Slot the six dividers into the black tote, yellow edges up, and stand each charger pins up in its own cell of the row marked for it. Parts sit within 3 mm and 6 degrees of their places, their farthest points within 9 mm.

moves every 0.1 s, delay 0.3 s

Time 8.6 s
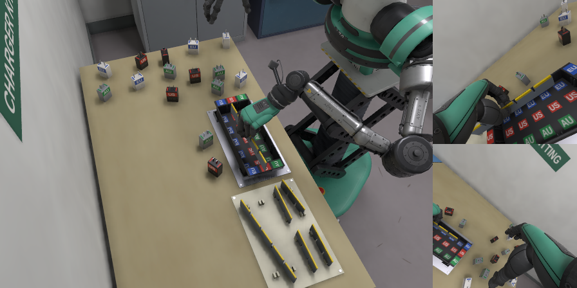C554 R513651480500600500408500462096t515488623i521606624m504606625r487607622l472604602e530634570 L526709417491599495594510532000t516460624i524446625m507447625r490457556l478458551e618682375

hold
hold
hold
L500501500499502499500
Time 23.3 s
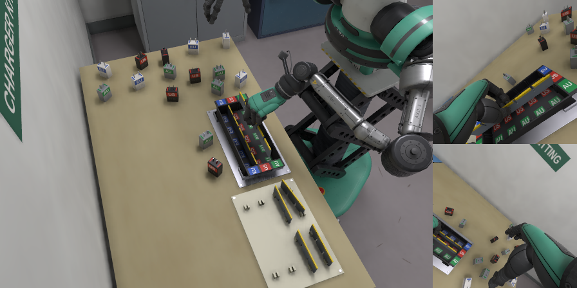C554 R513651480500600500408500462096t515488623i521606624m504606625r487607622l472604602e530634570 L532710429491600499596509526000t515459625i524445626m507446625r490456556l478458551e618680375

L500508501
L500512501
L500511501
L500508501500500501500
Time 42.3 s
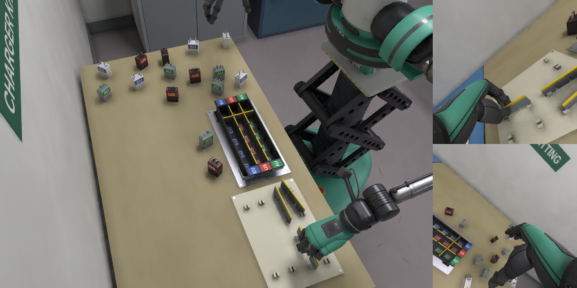C554 R513651480500600500408500462096t515488623i521606624m504606625r487607622l472604602e530634570 L560718333491600497594509531000t515459624i524447626m507446625r490459557l478459553e663649370

hold
L497492509500507500500t502481493m500508496r500499500
L493484520500515500500t502482493i498510496m500507496
L489484532500518500500t502483493
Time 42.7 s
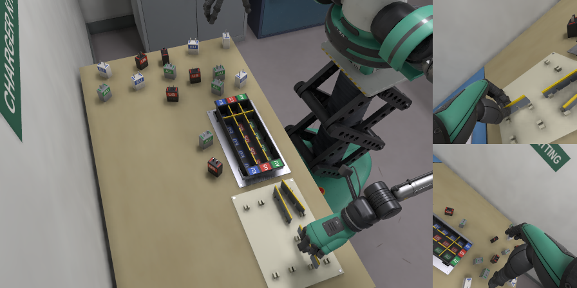C554 R513651480500600500408500462096t515488623i521606624m504606625r487607622l472604602e530634570 L560716333491600497595509531000t515459624i524447626m506446625r490458556l478458551e664649370

L486489541500518501500t502484494i498509497m500507497
L484493545500518501500
L484495545500518500500
L484496545501518500500t502485494
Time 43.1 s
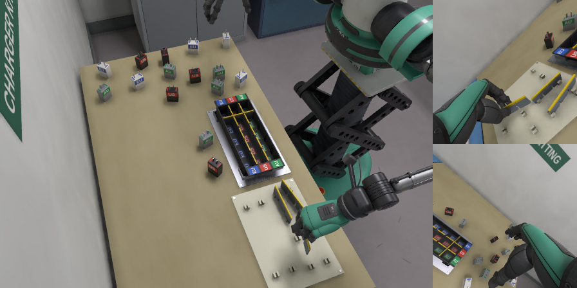C554 R513651480500600500408500462096t515488623i521606624m504606625r487607622l472604602e530634570 L557711343491600498599509511000t515459624i525447626m506446625r490457556l478458551e664649370

L484497545501518500500
L484497545500518500500
L484498545500518500500
L484499545501518500500e479515496
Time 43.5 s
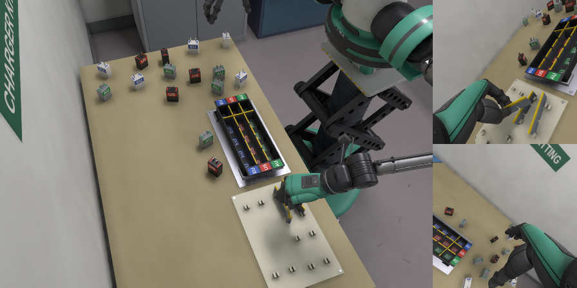C554 R513651480500600500408500462096t515488623i521606624m504606625r487607622l472604602e530634570 L551709361490600500599510488000t515459624i525447626m507445625r490457556l478458551e661652369

L484498545501518500500
L484497545500518500500
L484498546500518500500
L483498545501518500500
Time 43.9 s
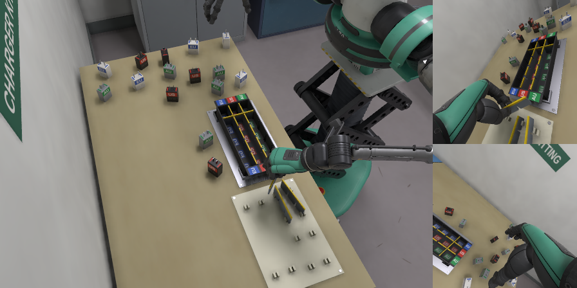C554 R513652480500600500408500462096t515488623i521606624m504606625r487607622l472604602e530634570 L543708383491600504590510458000t515460624i525448626m507446625r490457556l478458551e653658367

L484498545501517500500
L484499545500517500500
L484499545500518501500e462513507
L485500544501518501500e462511509
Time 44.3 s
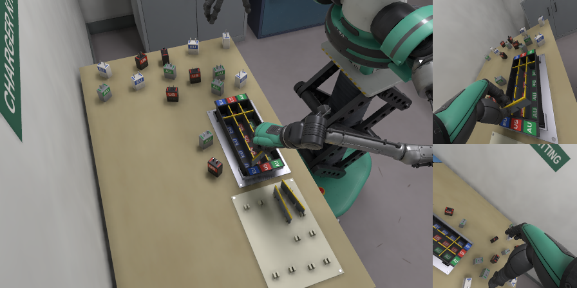C554 R513651480500600500408500462096t515488623i521606624m504606625r487607622l472604602e530634570 L536707403493600506576509435000t515460624i525448626m507446625r490457556l478458551e640666367

L486501541501518500500e462510511
L488502534500518500500
L490503527500517500500
L493505519500513500500
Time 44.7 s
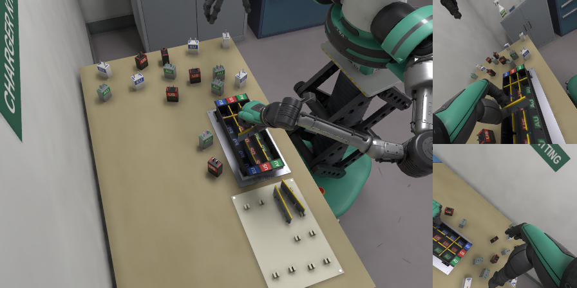C554 R513651480500600500408500462096t515488623i521606624m504606625r487607622l472604602e530634570 L529707422494599508556510418000t515460624i525448626m507446625r490457556l478458551e624673370

L496506513500508501500
L498504507500504501500
hold
hold
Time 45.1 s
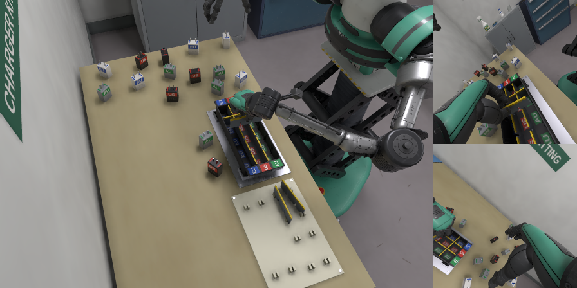C554 R513651480500600500408500462096t515488623i521606624m504606625r487607622l472604602e530634570 L526709433496600509536509407000t515460624i525448626m507446625r490457556l478458551e611676376

hold
L500504500501497499500t503485495i497507497
L500507501501494499500
L500509501500495499500
L500509500
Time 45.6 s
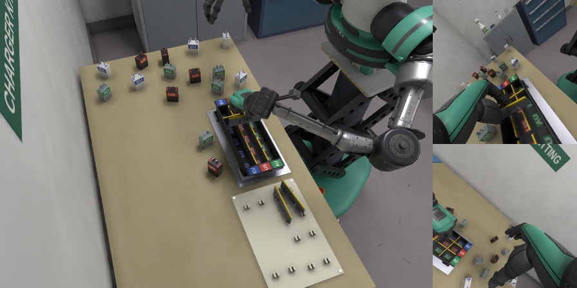C554 R513651480500600500408500462096t515488623i521606624m504606625r487607622l472604602e530634570 L525710434496600509534510406000t515460624i525448626m507446625r490457556l478458551e609677377

L500511500
L501512500
L501509500
hold
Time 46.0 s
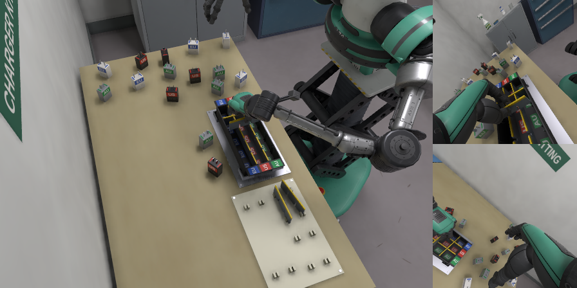C554 R513651480500600500408500462096t515488623i521606624m504606625r487607622l472604602e530634570 L525713434497600509539510409000t515460625i523447626m507446625r490457556l478458551e611678377

hold
hold
L501508501t504480492i498510496m498509495
L501515501t504479492m498510495
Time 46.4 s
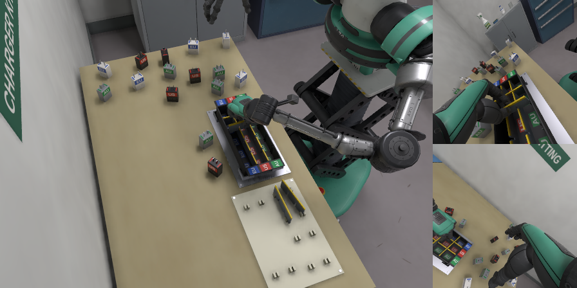C554 R513652480500600500408500462096t515488623i521606624m504606625r487607622l472604602e530634570 L525717434497600509540510409000t515460625i523447626m507446625r490457556l478458551e611679377

L501517500
L501515500m500509495
L501513500
L501510500t503484494i498508497m500507496
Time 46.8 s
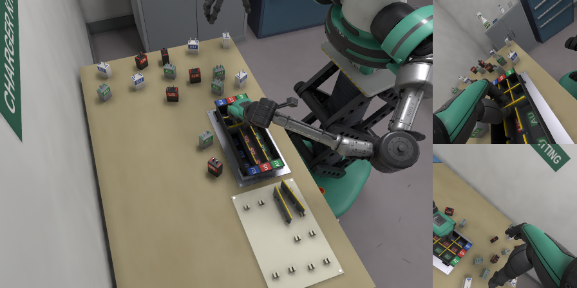C554 R513651480500600500408500462096t515488623i521606624m504606625r487607622l472604602e530634570 L525720434497600509539510409000t514459625i523447626m505446625r490457556l478458551e611681377

L501508500t501495498i499503499m499502499
L501507500t500501500i500499500m499500501
L500504500t500501500i500499500m499499501
L500498500t500502500i500498500m500498500
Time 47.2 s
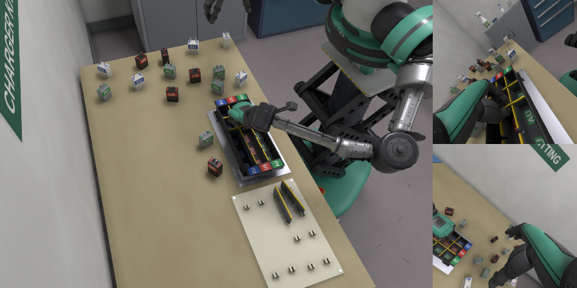C554 R513651480500600499408500462096t515488623i521606624m504606625r487607622l472604602e530634570 L525723434496599509539510409000t514459625i523447626m506446625r490457556l478458551e612682378

L500496500t500502500i500498500m500498500
Lt500506500i500493500m500494500r500501501l500501501
Li500491499m500492499r500502504l500500503
Lt501504499i500494499m501492499l500501504
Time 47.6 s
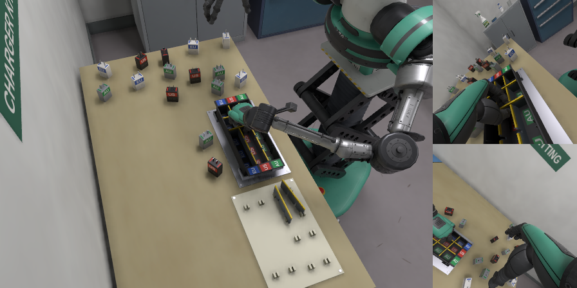C554 R513652480500600500408500462096t515488623i521606624m504606625r487607622l472604602e530634570 L525725434497600509539510409002t514462625i523445626m505444626r490457556l478458551e612682378

Lt501502500i500499500r500501507
Lm501496500l501503504
L500493500m501498500r500500504l501502503
L500480500m501500501r500500502l501501503
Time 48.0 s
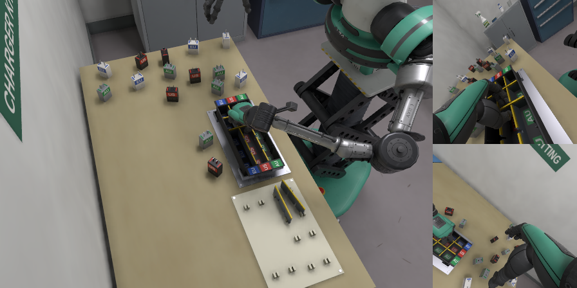C554 R513651480500600500408500462096t515488623i521606624m504606625r487607622l472604602e530634570 L525724434497600509539510409016t514467624i523437625m506436625r490459560l478459555e612682378

L503476494500496500500m500503501r500500502e505488493
L507483482500488500500m499505501e519487487
L510491472500483500500m499504500l500500501
L512497469500481500500
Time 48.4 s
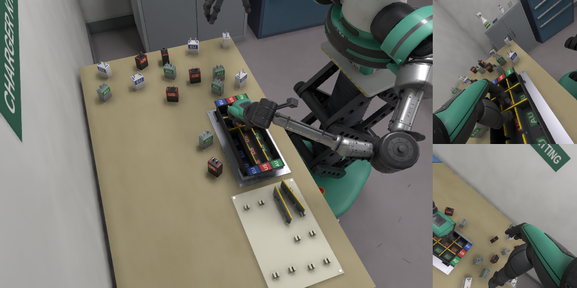C554 R513651480500600500408500462096t515488623i521606624m504606625r487607622l472604602e530634570 L525720434496600509539510409017t515468625i523439626m507433625r490460565l479461558e611681378

L512498468500481500500
L512500469500481500500
L512500469500481500500
L512500469499481500500
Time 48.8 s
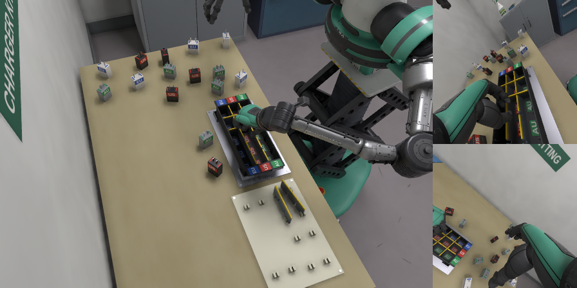C554 R513651480500600500408500462096t515488623i521606624m504606625r487607622l472604602e530634570 L529715422494600508562510422015t515468625i523439626m506438626r490460566l479461559e622676372

L511501469499481500500
L511501469500481500500
L512501469500481500500
L512501469500482500500
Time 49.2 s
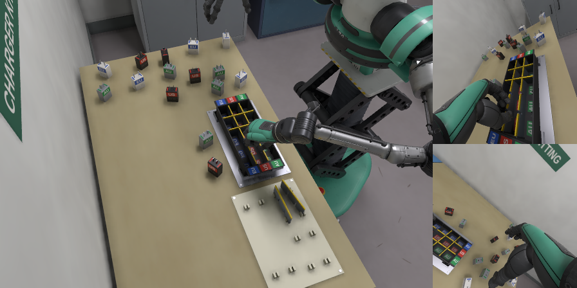C554 R513651480500600499408500462096t515488623i521606624m504606625r487607622l472604602e530634570 L534715409492600505581510443015t515468625i523439626m506438626r490460566l479461560e636671368

L511501469500482499500
L511501468499481499500
L511501469499481500500
L512501469500481500500
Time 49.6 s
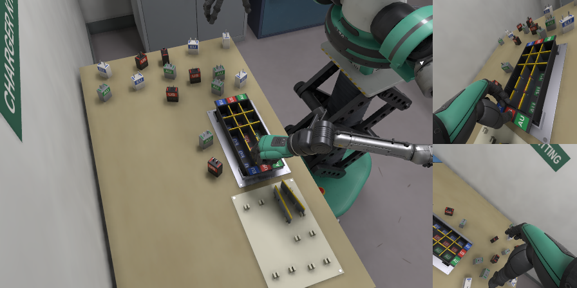C554 R513651480500600499408500462096t515488623i521606624m504606625r487607622l472604602e530634570 L539716395491600503594510468015t515468625i523439626m506438626r490460566l479461560e647665367

L512501469500481500500
L511501469499481500500
L510501471499481500500
L509500474499481500500
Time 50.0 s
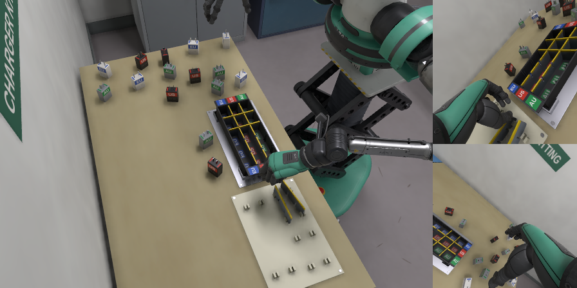C554 R513651480500600500408500462096t515488623i521606624m504606625r487607622l472604602e530634570 L544716381490600501599510496015t515468625i523439626m506438626r490460566l479461560e655659368

L508500478500484499500
L507500482500488499500
L505500487500493500500
L502500494499497500500
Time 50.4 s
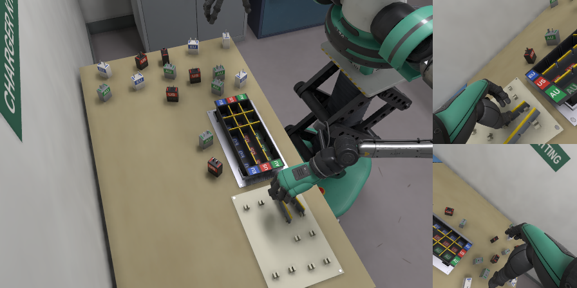C554 R513651480500600500408500462096t515488623i521606624m504606625r487607622l472604602e530634570 L548717369491600497597510523015t515468625i523439626m506438626r490460566l479461560e659654369

hold
hold
hold
L499505506
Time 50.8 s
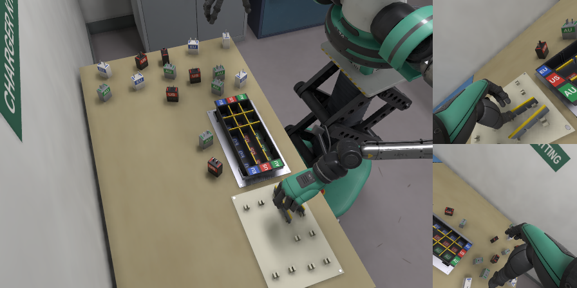C554 R513651480500600500408500462096t515488623i521606624m504606625r487607622l472604602e530634570 L550717364491600496594509532015t515468625i523439626m506438626r490460566l479461560e660653369

L497511510501501501500
L498513508
L500513503500500500500t500496500i500503500m500503500
L500511501t500494500i500506500m500506500
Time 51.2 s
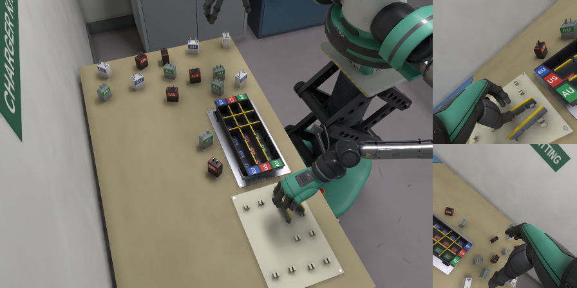C554 R513651480500600500408500462096t515488623i521606624m504606625r487607622l472604602e530634570 L549718365491600496594509532015t515468625i523439626m506438626r490460566l479461560e660654369

L500507500t500494500
Lt500494500i500506500m500506500
Lt500494500i500506500m500506500
Lt500497499i500503499m500501499
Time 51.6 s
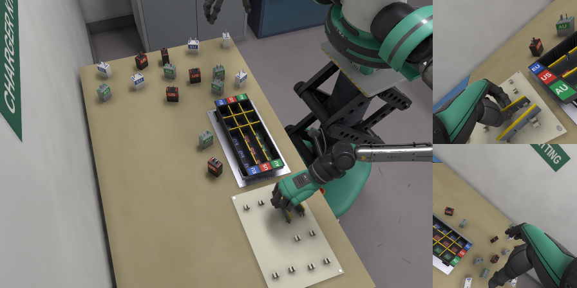C554 R513651480500600500408500462096t515488623i521606624m504606625r487607622l472604602e530634570 L549723367491600497594510532007t515464625i523443626m506442626r490460566l479461560e659656369

Lt501491496i499504497m500503497r500500499l500500499
Lt502483493i498507496m500506496r500500497l501500497
Lt503479491i498510496m499509495
Lt502481492r500500497l501499497
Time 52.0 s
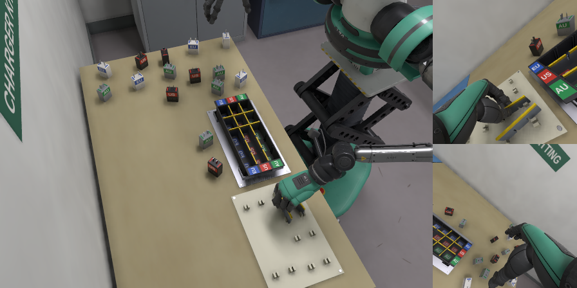C554 R513651480500600500408500462096t515488623i521606624m504606625r487607622l472604602e530634570 L549724367491600497594510532000t515461625i524446626m506446626r490460566l479461559e658656369

Lm499509496r500500497l501499497
L500498500i497510496r500500497
L500496500r500500497l500500498
L500493500
